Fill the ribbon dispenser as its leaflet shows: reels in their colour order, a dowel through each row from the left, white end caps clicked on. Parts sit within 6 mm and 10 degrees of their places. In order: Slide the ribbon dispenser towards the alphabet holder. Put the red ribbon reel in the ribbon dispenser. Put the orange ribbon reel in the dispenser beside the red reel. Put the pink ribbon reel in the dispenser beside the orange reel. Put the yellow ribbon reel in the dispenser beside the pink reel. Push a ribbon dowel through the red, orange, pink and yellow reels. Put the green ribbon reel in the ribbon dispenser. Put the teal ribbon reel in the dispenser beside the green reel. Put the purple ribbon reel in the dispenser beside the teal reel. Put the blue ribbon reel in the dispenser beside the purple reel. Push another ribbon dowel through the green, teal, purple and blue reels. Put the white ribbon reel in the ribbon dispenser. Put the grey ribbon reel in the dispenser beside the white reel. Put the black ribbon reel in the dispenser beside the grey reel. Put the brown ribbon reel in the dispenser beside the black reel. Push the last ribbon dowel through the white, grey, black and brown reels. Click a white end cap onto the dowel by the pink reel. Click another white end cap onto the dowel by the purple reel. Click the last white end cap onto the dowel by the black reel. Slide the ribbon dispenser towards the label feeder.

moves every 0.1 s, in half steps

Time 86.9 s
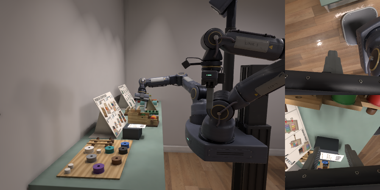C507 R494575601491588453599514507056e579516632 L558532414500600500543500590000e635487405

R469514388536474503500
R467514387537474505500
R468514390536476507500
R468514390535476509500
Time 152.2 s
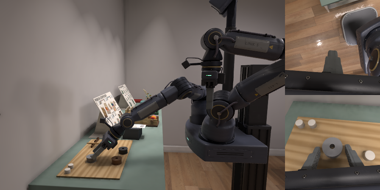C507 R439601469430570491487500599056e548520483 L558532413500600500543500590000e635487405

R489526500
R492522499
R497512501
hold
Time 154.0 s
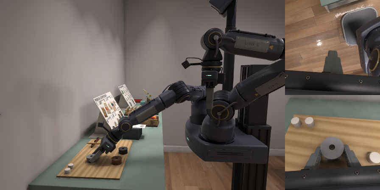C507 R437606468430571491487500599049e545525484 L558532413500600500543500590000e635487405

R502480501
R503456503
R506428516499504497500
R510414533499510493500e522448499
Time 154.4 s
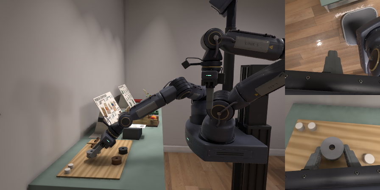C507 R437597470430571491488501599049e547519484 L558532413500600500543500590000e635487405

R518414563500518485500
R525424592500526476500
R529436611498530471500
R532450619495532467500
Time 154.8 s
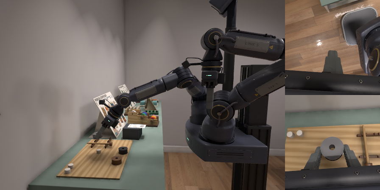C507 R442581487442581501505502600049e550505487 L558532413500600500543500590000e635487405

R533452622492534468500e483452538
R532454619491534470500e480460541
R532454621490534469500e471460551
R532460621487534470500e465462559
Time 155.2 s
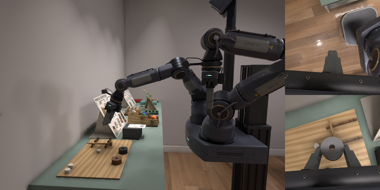C507 R449571512463593506530506595049e546495497 L558532413500600500543500590000e635487405

R533464624484536471500e462466566
R533472622482534472500e459474572
R533476624479536473500e458478580
R532482621478536475500e456484583
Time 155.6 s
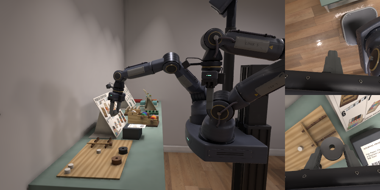C507 R456564538484599500556509583049e538488513 L558532413500600500543500590000e635487405

R533488624477536477500e456490590
R532492619477534479500e459496593
R532494619474534480500e463502599
R531498619472536483500e465508605
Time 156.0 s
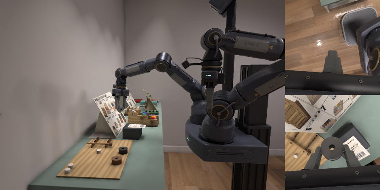C507 R463562565498599484577512562049e529487534 L558532413500600500543500590000e635487405

R531504617473536486500e470514607
R530506614473534488500e475522611
R532508619470536489500e480532620
R531510617469536491500e488538621
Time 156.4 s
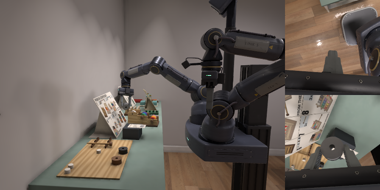C507 R470563590501593463592514536049e524492558 L558532413500600500543500590000e635487405

R530514614470536493500e496544623
R530516616469536495500e505554627
R530518616469536497500e517564630
R529520611470534498500e530570625
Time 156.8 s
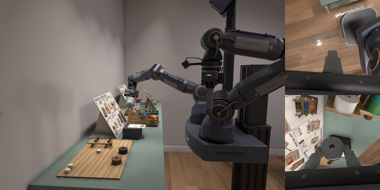C507 R476567616492582443599515507049e525503586 L558532413500600500543500590000e635487405

R527518597474530499500e538570611
R523514580479526502500e540562592
R515508555486520502500
R510506537490514502500
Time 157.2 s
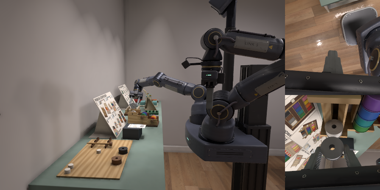C507 R481570632481572434598514487049e533517606 L558532414500600500543500590000e635487405

R506502516495506502500
hold
hold
hold
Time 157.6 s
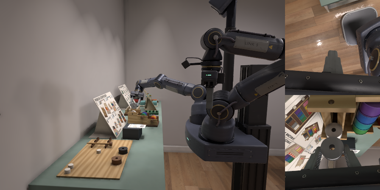C507 R482571636477570432597514482049e535519609 L558532414500600500543500590000e635487405

hold
R501498498
R500498496
hold
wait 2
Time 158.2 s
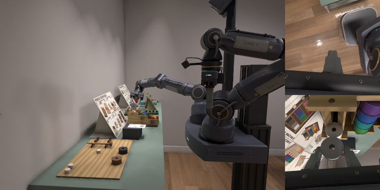C507 R482571635477570432597514482049e535519608 L558532414500600500543500590000e635487405

R502510501
R502524501
R500536500
R500542500
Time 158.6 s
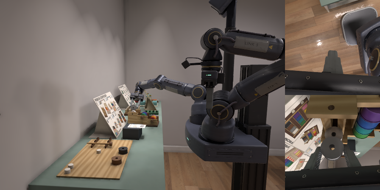C507 R482576635477570432597514482049e535521609 L558532414500600500543500590000e635487405

R501544498
R503538499
R502528496
R502518496501500498510
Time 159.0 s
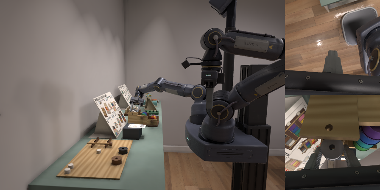C507 R481584635477570432597514482049e534526610 L558532414500600500543500590000e635487405

R502508496501500498507
hold
hold
hold
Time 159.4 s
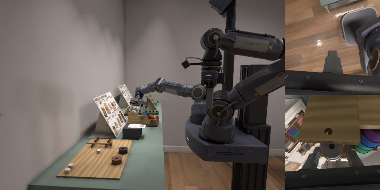C507 R481586635478570432597513482056e534526609 L558532414500600500543500590000e635487405

hold
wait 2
R504480502
R505456502
R510428498502498501500
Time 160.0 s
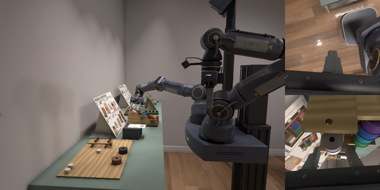C507 R482580635478570432597513482056e534524609 L558532414500600500543500590000e635487405

R512412488506494501500e491434470
R510430454517484501500e476404430
R504464417527474499500e469392397
R502490392531468499500e471398373
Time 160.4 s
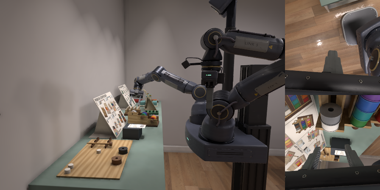C507 R483568623486579441599515498056e530505596 L558532414500600500543500590000e635487405

R503510381537464501500e477410359
R504520377538464504500e490424355
R503520381538464504500e503438359
R501518380537464505500e513448361
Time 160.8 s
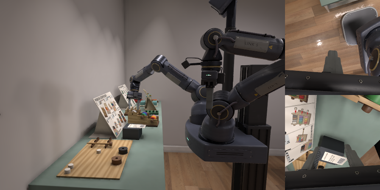C507 R483572597497593463595514528056e528487565 L558532413500600500543500590000e635487405

R500520382535466509500e524458366
R500520382535466511500e534466369
R501520380536464514500e544474371
R499520379535466515500e551482376
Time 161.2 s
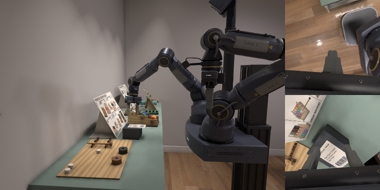C507 R482577571495599488583511555056e534479536 L558532413500600500543500590000e635487405

R499520384531468518500e556492383
R499520379530466520500e564500386
R499520379530466522500e568510390
R499520379528468526500e572518396
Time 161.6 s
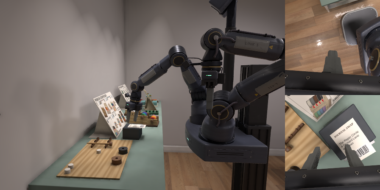C507 R481581544479598508565507576056e548479511 L558532413500600500543500590000e635487405

R498520381525468527500e576526402
R499520379525468528500e577534410
R497522378522468529500e579542415
R498520381519468530500e578550423
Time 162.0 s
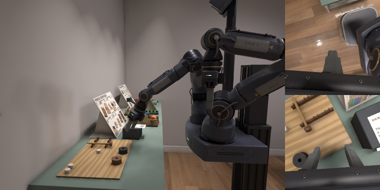C507 R480586517456588518543503590056e564487491 L558532413500600500543500590000e635487405

R498522377518466534500e580560428
R497518387514470532500e572560440
R498516405510476526500
R498512431506482520500
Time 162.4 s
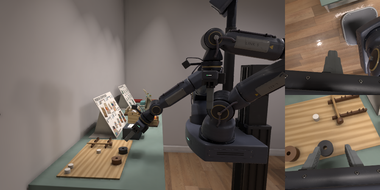C507 R479590494435574515523500597056e580500477 L558532413500600500543500590000e635487405

R500508456504488515500
R500502476501492507500
R500500491501496503500
hold
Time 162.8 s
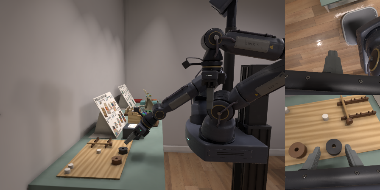C507 R479591489430570513518499598056e583505474 L558532413500600500543500590000e635487405

hold
hold
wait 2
R502500505
hold
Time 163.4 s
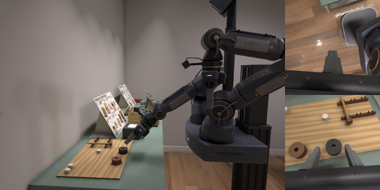C507 R479591490430570513518500598056e583505474 L558532413500600500543500590000e635487405

R500500504
hold
hold
R495514502
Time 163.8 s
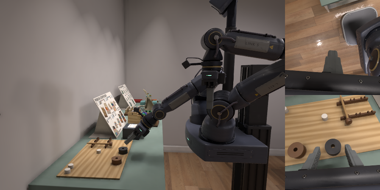C507 R479591490430570513518500598056e583504474 L558532413500600500543500590000e635487405

R489528504
R485538504498500499500
R483542503
R485538504
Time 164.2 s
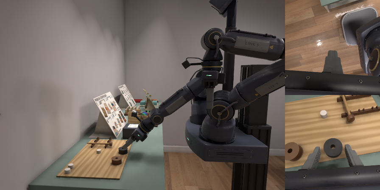C507 R476599490431571513518500598056e576508474 L558532413500600500543500590000e635487405

R489530506
R491526505
R492522503
R495512502
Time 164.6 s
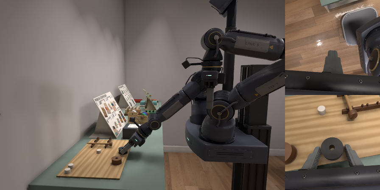C507 R473605491430571513518500598056e571511474 L558532413500600500543500590000e635487405

hold
R502500501
R502500501500500500460
R502500501500500500460
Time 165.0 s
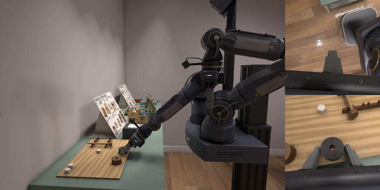C507 R473606491431571513518500598056e571512474 L558532413500600500543500590000e635487405

R501498503500500500460
hold
R501500503500500500490
R499500502500500500490
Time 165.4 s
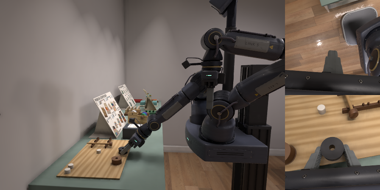C507 R473606491431571513518500598049e571512474 L558532413500600500543500590000e635487405

R500500500500500500490
hold
R502498501
hold
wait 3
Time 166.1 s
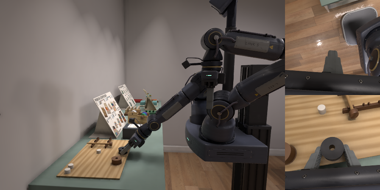C507 R473606491431571513518500598049e571512474 L558532413500600500543500590000e635487405

R501480503
R502456505
R503428519499496497500
R503410537499492493500
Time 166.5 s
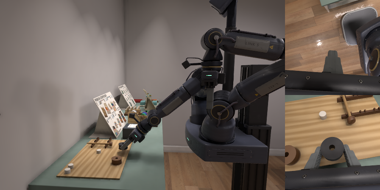C507 R473597492431571512517500599049e572504477 L558532413500600500543500590000e635487405

R505414563499486482500
R506432586500482476500
R507442604501476472500e443390643
R507448612503474469500e458414639
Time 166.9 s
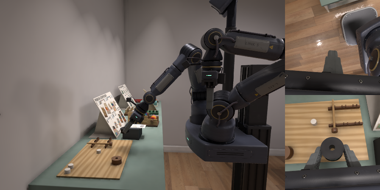C507 R474581510442582503503498600049e561475504 L558532413500600500543500590000e635487405

R508450615506472468500e472440623
R508450620508472466500e481458603
R508452624511470465500e483474587
R509458627513470466500e479488572
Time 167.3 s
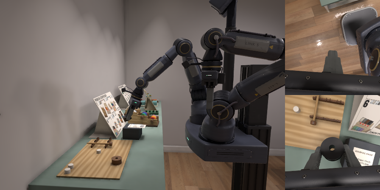C507 R476570535464593497480495598049e556465528 L558532413500600500543500590000e635487405

R510466629515470467500e471500560
R508472630519468467500
R508480635523466469500
R509486637523466469500
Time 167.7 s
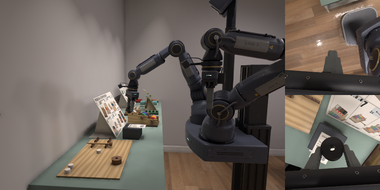C507 R479564564489599504455491589049e550466541 L558532413500600500543500590000e635487405

R509492637525466469500
R507498641528464471500e450534524
R508504639531464474500e453536516
R508508639533462475500e459536519
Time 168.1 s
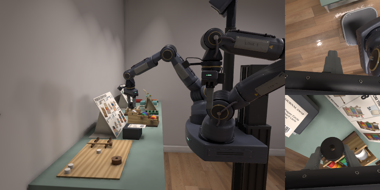C507 R481563594508597523431488571049e539473548 L558532413500600500543500590000e635487405

R507512637534462478500e462536521
R508514639535462480500e466536518
R508518639538462484500e467534516
R506520634536462488500e469536515
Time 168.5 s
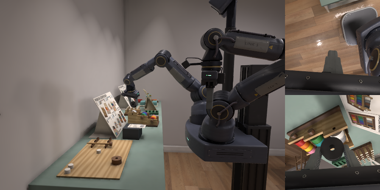C507 R483566624513586550412486546049e531481553 L558532413500600500543500590000e635487405

R505520618533464490500e473534512
R506520601529470493500
R502514573524478495500
R502510545514484498500
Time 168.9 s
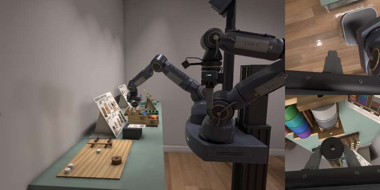C507 R484571647506573568403486522049e526488557 L558532414500600500543500590000e635487405

R501504522
R501500507504498502500
hold
hold
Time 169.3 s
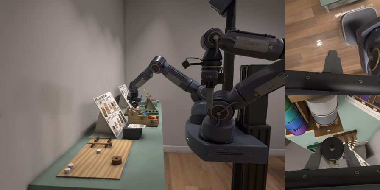C507 R484571650503570571403486518049e525489557 L558532413500600500543500590000e635487405

hold
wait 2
R502498496
hold
R503498499
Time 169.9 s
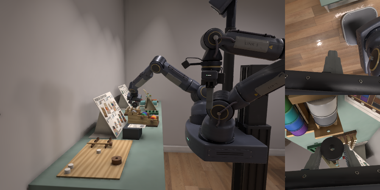C507 R484571649503570571403486518049e525489556 L558532413500600500543500590000e635487405

hold
hold
R503512499
R503526499
R502538501500498500500
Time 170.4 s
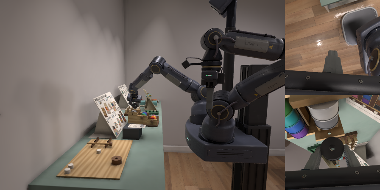C507 R484574649503570571403486518049e524491556 L558532413500600500543500590000e635487405

R502542501
R502542501
R504538502
R504528502
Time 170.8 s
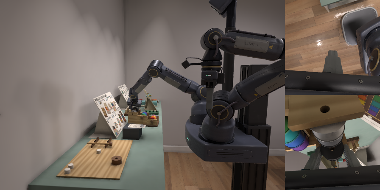C507 R484583649503570571403486518049e521496557 L558532413500600500543500590000e635487405

R502518501499500502510
R502510501500500500507
R502502501500500500500
hold
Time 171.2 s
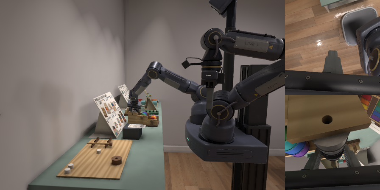C507 R484586649503570571403486518055e520498557 L558532413500600500543500590000e635487405

hold
hold
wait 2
R504480500
R506456496
